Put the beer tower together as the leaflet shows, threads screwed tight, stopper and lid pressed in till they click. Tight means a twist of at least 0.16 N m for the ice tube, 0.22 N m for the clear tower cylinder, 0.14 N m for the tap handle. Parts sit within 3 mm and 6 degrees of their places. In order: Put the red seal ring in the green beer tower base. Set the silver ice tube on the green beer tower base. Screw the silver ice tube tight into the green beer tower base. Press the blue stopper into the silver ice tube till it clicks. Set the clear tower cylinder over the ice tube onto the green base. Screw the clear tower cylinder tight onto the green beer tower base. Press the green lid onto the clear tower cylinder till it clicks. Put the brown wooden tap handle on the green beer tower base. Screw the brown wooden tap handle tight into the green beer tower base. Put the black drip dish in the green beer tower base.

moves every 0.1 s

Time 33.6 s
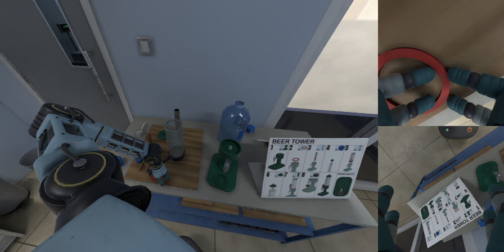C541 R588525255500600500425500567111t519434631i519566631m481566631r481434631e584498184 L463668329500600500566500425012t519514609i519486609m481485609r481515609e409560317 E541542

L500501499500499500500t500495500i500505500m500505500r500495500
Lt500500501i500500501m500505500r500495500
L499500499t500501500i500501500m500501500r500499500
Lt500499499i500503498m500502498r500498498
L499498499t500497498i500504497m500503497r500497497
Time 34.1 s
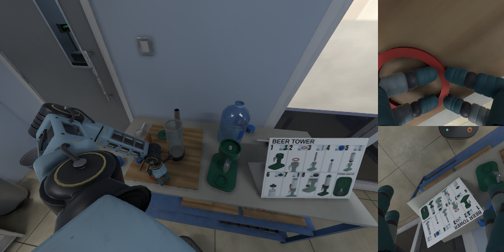C541 R588525255500600500425500567111t519434631i519566631m481566631r481434631e584498185 L463668329500600500567500425006t519511609i519489609m481489609r481511609e409560317 E541542

L500494499
L500490499
L500486499e494495494
L500483499e493494493
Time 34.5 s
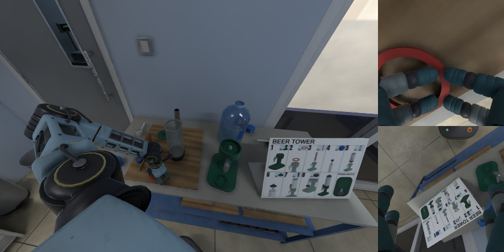C541 R588525255500600500425500567111t519434631i519566631m481566631r481434631e584498184 L463665329500600500567500425005t519510609i519489609m481489609r481510608e407559315 E541542

L500482499r500498499e493493493
L500487499
hold
Li500504497m500504497r500497498
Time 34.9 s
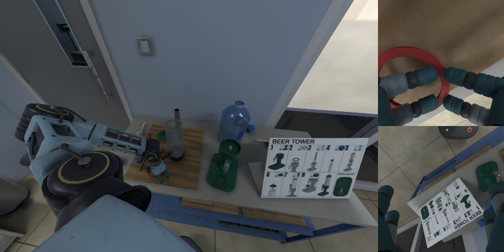C541 R588525255500600500425500567111t519434631i519566631m481566631r481434631e584498184 L463661329500600500567500425005t519510609i519489609m481489609r481510608e405558313 E541542

L500499499500501500500
hold
hold
hold
hold
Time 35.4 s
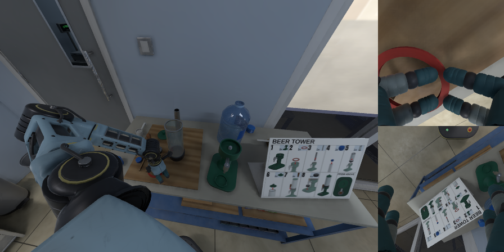C541 R588525255500600500425500567111t519434631i519566631m481566631r481434631e584498184 L463660329500600500566500425005t519510609i519489609m481489609r481510608e405557313 E541542

hold
L500499498
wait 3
L500499499
R500495498e500495500 L500495499e500496500
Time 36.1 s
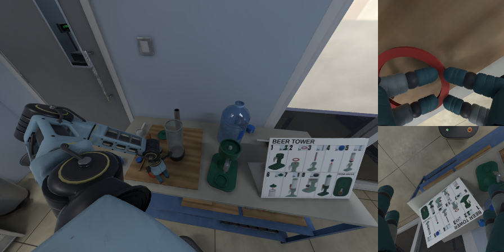C541 R588525255500600500425500567111t519434631i519566631m481566631r481434631e584498184 L463660329500600500566500425005t519510609i519489609m481489609r481510608e405557313 E541542

R500487498e500487500 L500487499e500488500
R500478498e500479501 L500477499e499479499
R500471498e499474502 L500470499e498474498
R500469498e498472502 L500468499e498472497
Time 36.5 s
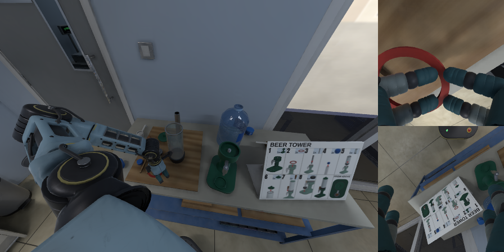C541 R588524255500600500425500567111t519434631i519566631m481566631r481434631e584499184 L463659329500600500566500425005t519510609i519489609m481489609r481510608e405558313 E541542

R500470498e499472502 L500470499e499473499
R500471499e500473501 L500471499e500473499
R500473499e500473501 L500472499e500473500
R500477499e501474499 L500476499e502474502
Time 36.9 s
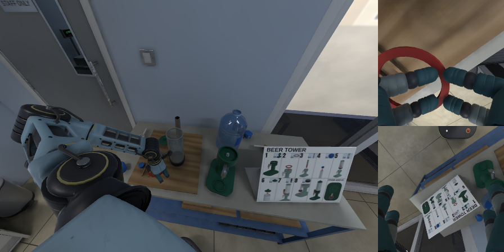C541 R588523256500600500425500567111t519434631i519566631m481566631r481434631e584499185 L463659329500600500566500425005t519510609i519489609m481489609r481510608e404558312 E541542

R500485498e502480498 L500485499r500498499e503480504
hold
hold
hold
hold
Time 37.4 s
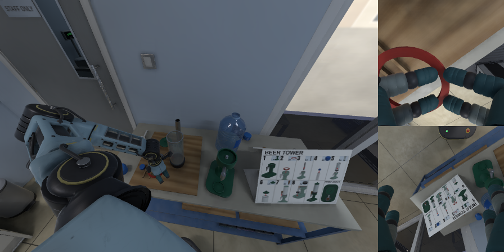C541 R588525255500600500425500567111t519434631i519566631m481566631r481434631e584498184 L463661329500600500566500425005t519510609i519489609m481490608r481510608e405558313 E541542

hold
L506488497
L515478496500499500500
L533472496499498499500
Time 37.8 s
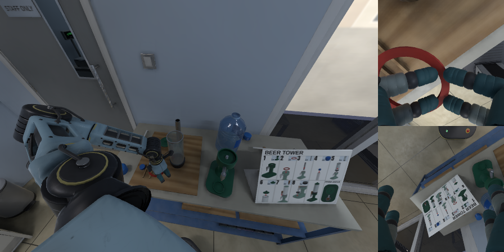C541 R588525255500600500425500567111t519434631i519566631m481566631r481434631e584498184 L466656328500600500567500425005t519510609i519489609m481490608r481510608e405557313 E541542

L550472496498497498500
L564474499498497497500
L570476502498496497500
L572478505498496497500
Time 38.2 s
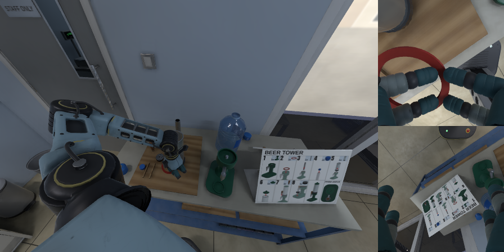C541 R589525256500600500425500567111t519434631i519566631m481566631r481434631e584498184 L484649328503600498569497428005t519510609i519489609m481490608r481510608e414560323 E541542

L572479506497496497500
L572480507498496497500e558502534
L572481508498496497500e560500529
L573481510498496496500e561500523
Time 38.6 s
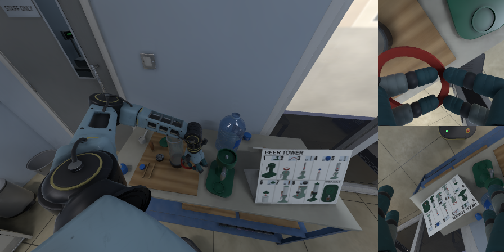C542 R588524255500600500425500567111t519434631i519566631m481566631r481434631e584498184 L511641331506600495573492432005t519510609i519489609m481490608r481510608e433561335 E541542

L573482511498496496500e562498518
L572483512497496496500e562499513
L572484512498496496500e563500508
L571483513498496496500
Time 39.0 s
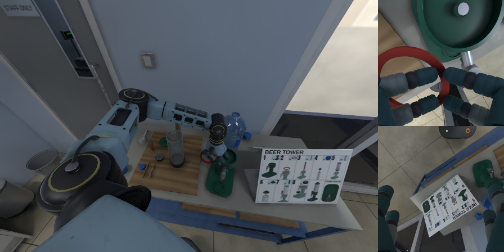C542 R588524255500600500425500567111t519434631i519566631m481566631r481434631e584498184 L536635335509599491575487436005t519510609i519489609m481490608r481510608e454560340 E541542

L569484513498497496500
L559488511498497497500
L547495508
L530506505500498498500i500505496
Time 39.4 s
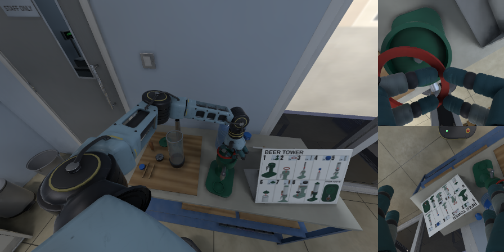C542 R588524255500600500425500567111t519434631i519566631m481566631r481434631e583498184 L556632338512599489577484438005t519510609i519489609m481490608r481510608e473561338 E541542

L515517503
L504517502
hold
hold
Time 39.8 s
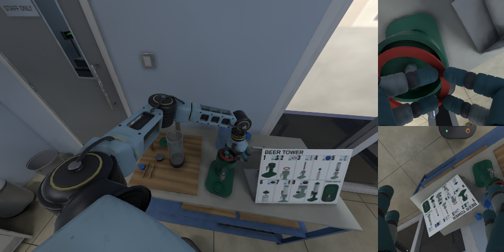C542 R588524255500600500425500567111t519434631i519566631m481566631r481434631e583498184 L559636339513599489577483439004t519510609i519489608m481490608r481510608e477564337 E541542

hold
hold
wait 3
L498499500
hold
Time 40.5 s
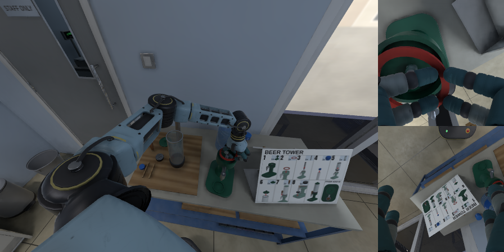C542 R588524255500600500425500567111t519434631i519566631m481566631r481434631e583498184 L558637339513599489577483439004t519510609i519489608m481490608r481510608e477564337 E541542

hold
hold
L499509500
L498519500
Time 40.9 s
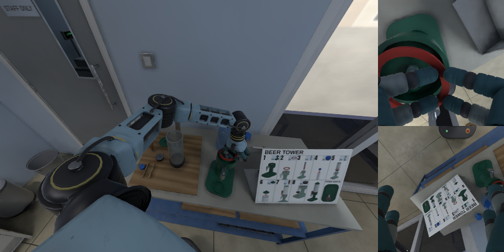C541 R588524255500600500425500567111t519434631i519566631m481566631r481434631e583498184 L558637339513599489577483439004t519510609i519489608m481490608r481510608e477564337 E541542

L498522500
L498518500i500504497m500503498r500498499
L499510500t500499499i500501499m500501499r500499500
L499505499t500501500i500499500m500499500r500501500
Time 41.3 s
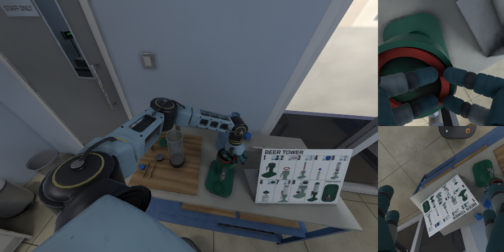C542 R588524255500600500425500567111t519434631i519566631m481566631r481434631e583498184 L558644340513599489577483439005t519510608i519489608m481490608r481510608e478567336 E541542

Lt500504500i500497500m500497500r500504500
L499499499t500506500i500494500m500494500r500506500
L499496499t500508500m500494500r500507500
L500491500t500506501r500504501
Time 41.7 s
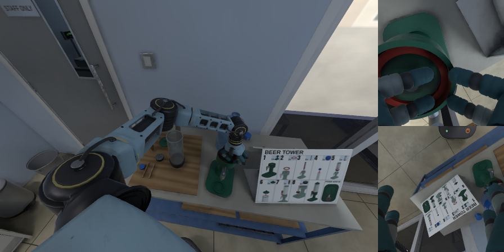C542 R588524255500600500425500567111t519434631i519566631m481566631r481434631e583498184 L558644340513599489577483439016t519517608i519484609m481484608r481516608e478567337 E541542

L500483500t500502501
L499476499
L499471499
L499470499i500500501m500500501
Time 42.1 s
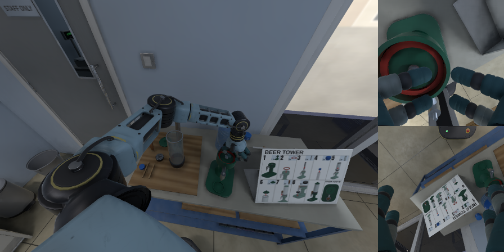C542 R588524255500600500425500567111t519434631i519566631m481566631r481434631e583498184 L558636340513599490577483439018t519518609i519483609m481483609r481517609e477564337 E541542

L499478499
L499488499
R499500499
hold
hold
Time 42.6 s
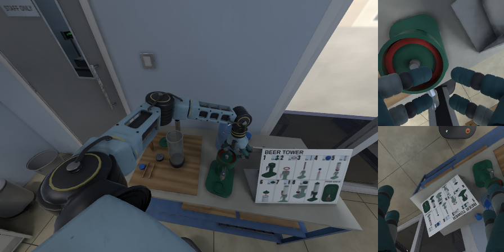C542 R588524255500600500425500567111t519434631i519566631m481566631r481434631e583498184 L558632340513599489577483439018t519517609i519483609m481483609r481517609e476562338 E541542

Lt500502502i500498502m500498502r500502502
Lt500511513i500488513m500488513r500512513
Lt500527521i500470521m500470521r500530521
Lt500539519i500458519m500458519r500542519
Lt500537510i500462511m500463511r500537511
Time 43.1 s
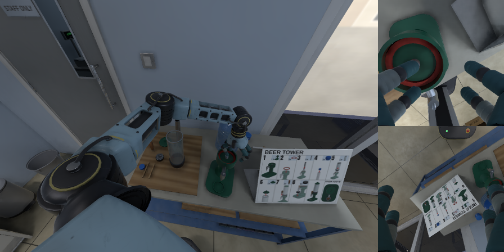C541 R588524255500600500425500567111t519434631i519566631m481566631r481434631e583498184 L558632340513599489577483439052t519535626i519467625m481466625r481534625e476562338 E541542

Li500478503m500478503r500522503
Li500488500m500488500r500512500
Lt500503499i500495499
hold
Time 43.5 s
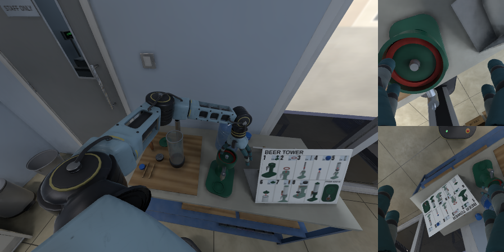C542 R588524255500600500425500567111t519434631i519566631m481566631r481434631e583498184 L558632340513599489577483439112t519565632i519435631m481435632r481565631e476562338 E541542

L494496504500495500500
L485490512499486502500
L472482524498475504500t500488500i500512500m500512500r500488500
L460476534497464505500
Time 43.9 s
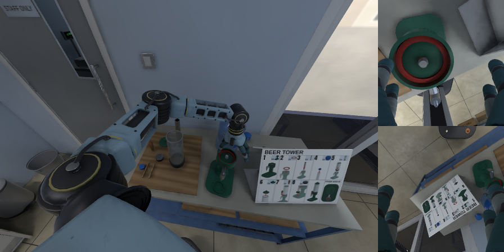C541 R588524255500600500425500567111t519434631i519566631m481566631r481434631e583498184 L555630342513599490583484446112t519566631i519434631m481434632r481566631e472561339 E541542

L451474542497456506500t500489500i500512500m500510499
L445476546497451507500t500489500i500511500m500509499r500491499e461486503
L443479548497448508500t500489500i500511500m500510500r500490500e463486501
L441483548497446508500t500489500i500511500m500511500r500489500
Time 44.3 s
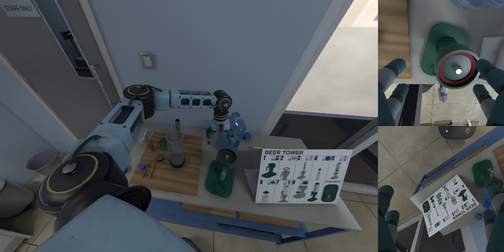C542 R588525255500600500425500567111t519434631i519566631m481566631r481434631e584498184 L537622358510599493599490502081t519548632i519451631m481449631r481551631e459557340 E541542

L441487549498445507500t500489500i500511500m500511500r500489500
L440491549498445507500t500489500i500511500m500511500r500489500
L439495550499445507500t500489500i500511500m500511500r500489500
L439498550499445506500t500495500i500510500m500511500r500489500
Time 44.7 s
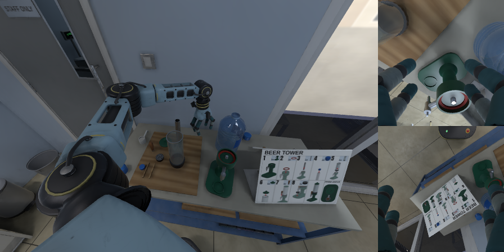C542 R588525255500600500425500567111t519434631i519566631m481566631r481434631e584498184 L517618375507600495579498562055t519535631i519463631m481462632r481538632e448555339 E541542

L439501550500445506500t500496500i500505500m500504500r500495500
L439503549501444505500i500504500m500505500r500495500
L441505548501446505500t500495499i500505499m500504499r500496499
L443506546502448505500t500499500i500502500m500503500r500497500
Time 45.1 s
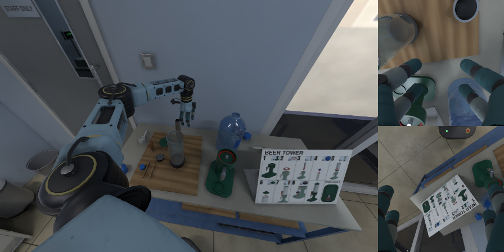C542 R588525255500600500425500567111t519434631i519566631m481566631r481434631e584498184 L497619393503600498525501597045t519530631i519469631m481468631r481531631e443556338 E541542

L452508538502456504500
L465512527502468503500t500501500i500499500
L479512516502481502500
L490508507
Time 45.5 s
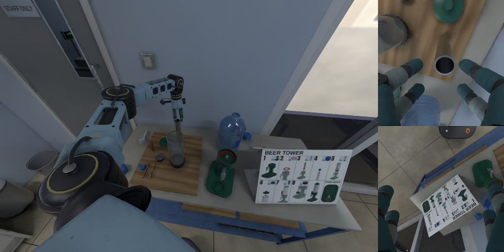C542 R588525255500600500425500567111t519434631i519566631m481566631r481434631e584498183 L484622403501600499485501599043t519530631i519470631m481470631r481530631e445557338 E541542

L497503501501496501500
hold
hold
hold
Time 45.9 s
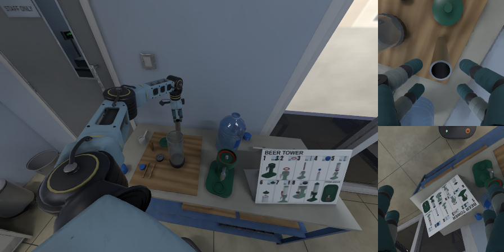C542 R588525255500600500425500567111t519434631i519566631m481566631r481434631e584498184 L483624405500600500480500598044t519530631i519470631m481470632r481530632e445558338 E541542

L500499499
hold
L500506499t500495500i500505500m500506500r500494500
L501517498
L501528498t500495500i500505500
L501534499t500495500i500505500m500506500r500494500
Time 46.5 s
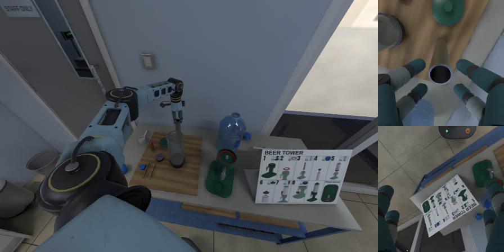C542 R588525255500600500425500567111t519434631i519566631m481566631r481434631e584498184 L483629405500600500480500598035t519525631i519474631m481475632r481525632e447560339 E541542

L501533499t500495500i500505500
L501526499t500499500i500502500m500503499r500497499
L500517498t500495499i500508498m500508498r500492498
Lt500490500i500510500m500511500r500492500
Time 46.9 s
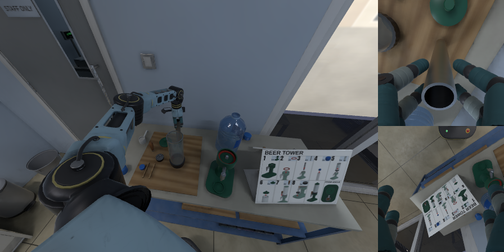C542 R588525255500600500425500567111t519434631i519566631m481566631r481434631e584498183 L483639405499600500480500598027t519522631i519478631m481480631r481520631e450564339 E541542

L500502498501500499500t500498499i500503499m500503499r500497499
Lt500495499i500508498m500508498r500491498
L500497498t500492497i500513495m500513495r500486495
L500494498m500513495e501494501
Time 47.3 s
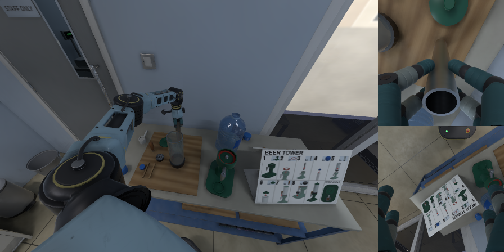C542 R588525255500600500425500567111t519434631i519566631m481566631r481434631e584498184 L483640405500600500480500598013t519515630i519486630m481488630r481513630e449564339 E541542

L500490499i500512496
L500486499
L500483498t500493497i500513495r500490496
L500480498
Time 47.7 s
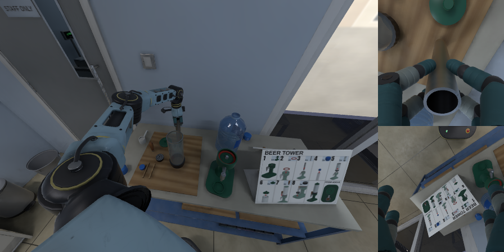C542 R588525255500600500425500567111t519434631i519566631m481566631r481434631e584498183 L483636405500600500480500598011t519514630i519486630m481490629r481511630e448562339 E541542

L500483498t499492497i500514494m500510496r500489495
L500488498
hold
hold
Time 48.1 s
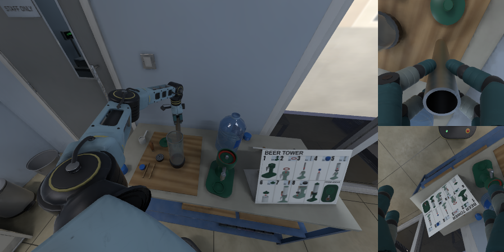C542 R588525255500600500425500567111t519434631i519566631m481566631r481434631e584498183 L483632405500600500480500598010t519513630i519487630m481490629r481511629e447560339 E541542

hold
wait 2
L501498498
L501498497
hold
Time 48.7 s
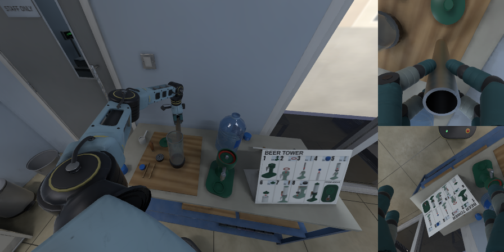C542 R588525255500600500425500567111t519434631i519566631m481566631r481434631e584498183 L484632405500600500480500598010t519513630i519487630m481490629r481511629e447560339 E541542

hold
hold
L503484495500499500500
L509470491500497500500
L521458481500492500500
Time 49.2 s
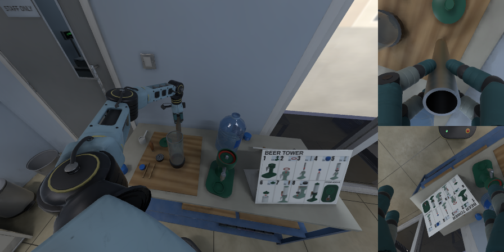C542 R588525255500600500425500567111t519434631i519566631m481566631r481434631e584498183 L484630404500600500479500598010t519513630i519487630m481490629r481511629e446558338 E541542

L532453470500486500500
L540452462500483500500
L544453459499481500500
L547455458499480500500
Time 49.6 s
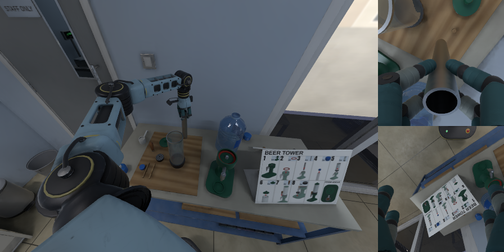C542 R588525255500600500425500567111t519434631i519566631m481566631r481434631e584498184 L497613393500600501462499592010t519513630i519487630m481490629r481511629e443553338 E541542

L548457457499479500500
L550460455499479500500
L551463454499478500500e525483503
L552466452499478500500
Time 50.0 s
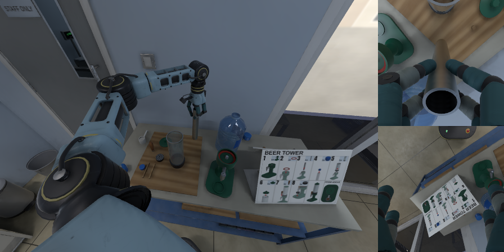C542 R588525255500600500425500567111t519434631i519566631m481566631r481434631e584498184 L513600379500600501440499580010t519513630i519487630m481490629r481511629e447548338 E541542

L553469452499477500500
L554473450499477500500
L555477450499477500500
L555482450499477500500
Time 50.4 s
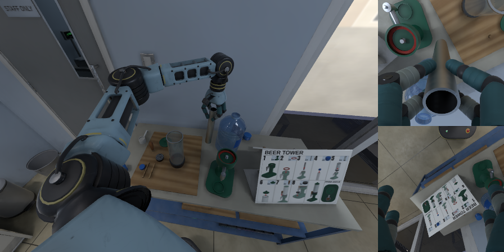C542 R588525255500600500425500567111t519434631i519566631m481566631r481434631e584498184 L531590363499600501421499561010t519513630i519487630m481490629r481511629e459543339 E541542

L553487451499477499500
L548494455499479499500
L540503462499482499500
L526514474499488499500
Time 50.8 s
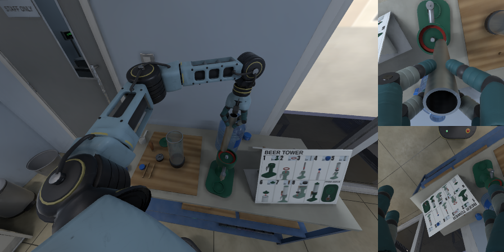C542 R588525255500600500425500567111t519434631i519566631m481566631r481434631e583498184 L546587350499600500409499542010t519513630i519487630m481490629r481511629e472540337 E541542

L514522486
L504519494500498499500
L500511498
hold
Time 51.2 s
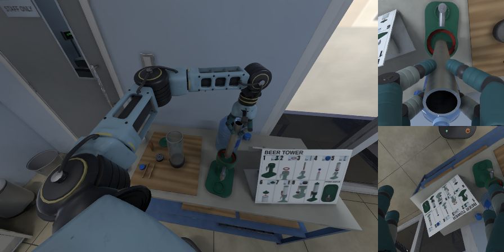C542 R588525255500600500425500567111t519434631i519566631m481566631r481434631e583498184 L551594345500600500406500535010t519513630i519487630m481490629r481511629e475542337 E541542

hold
hold
hold
hold
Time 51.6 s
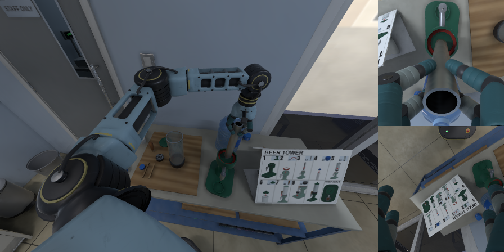C542 R588525255500600500425500567111t519434631i519566631m481566631r481434631e584498184 L551594345500600500406500535010t519513630i519487630m481490629r481511629e475543337 E541542

L498499500
hold
L498499500
hold
Li501514493m501509496
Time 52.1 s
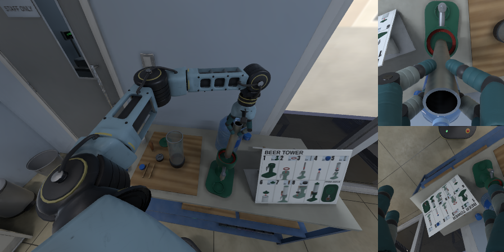C542 R588525255500600500425500567111t519434631i519566631m481566631r481434631e584498184 L551594345500600500406500535010t519513630i519487630m481490629r481511629e475543337 E541542

hold
hold
L499500499
L499501500
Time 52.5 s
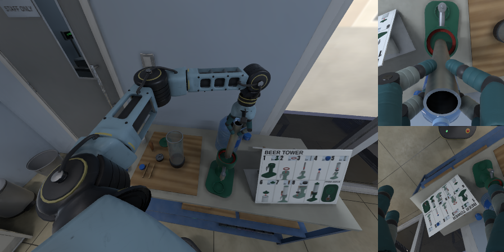C542 R588525255500600500425500567111t519434631i519566631m481566631r481434631e584498184 L551594345500600500406500535009t519513630i519487629m481490629r481511629e475543337 E541542

L499503500
L499504500
L499506500
L499506499
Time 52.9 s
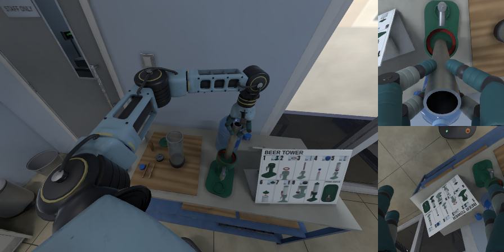C542 R588525255500600500425500567111t519434631i519566631m481566631r481434631e584498184 L551596345500600500406500535009t519513630i519487629m481490629r481511629e475543337 E541542

L499506499
L499506499
L499506499
L499506499e502500500
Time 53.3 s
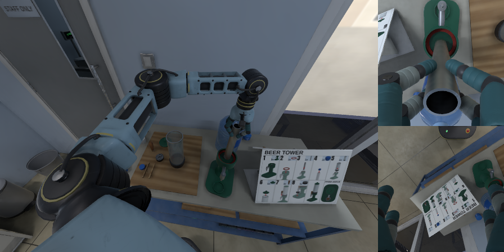C542 R588525255500600500425500567111t519434631i519566631m481566631r481434631e584498184 L551598345500600500406500535009t519513630i519487629m481490629r481511629e475544337 E541542

L499506499e502500500
Le502500500
L499499500
hold
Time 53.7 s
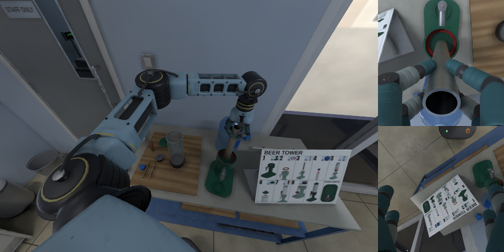C541 R588525255500600500425500567111t519434631i519566631m481566631r481434631e584498184 L551600346500600500406500535009t519513629i519487629m481490629r481510629e475545338 E541542

hold
Li501513494m501509496r501490496
hold
hold
L499499499500524500500
